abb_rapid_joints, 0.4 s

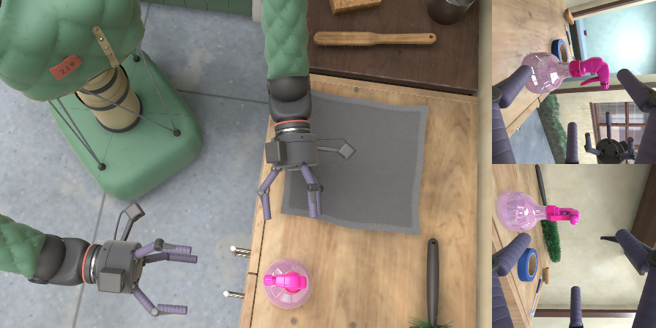R joints 13 53 11 88 -69 -63 68, 711 -66 161, 67 74 1, -42 37 83, 102. L joints 15 47 19 86 -55 -51 -68, 743 138 125, 83 -53 -17, 28 13 95, 102. Torso joints 261. Camera 777 -17 922, -21 17 -96, 60 80 1
T_ROB_R: MoveAbsJ [12.8,52.5,11.5,88.4,-68.5,-63.5,68.4], vmax, fine, tool0;
T_ROB_R: g_MoveTo 101.9;
T_ROB_L: MoveAbsJ [14.6,46.8,18.6,85.7,-54.7,-50.8,-68.2], vmax, fine, tool0;
T_ROB_L: g_MoveTo 102.0;
Set_torso [260.8];

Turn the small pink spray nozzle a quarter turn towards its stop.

Stop;
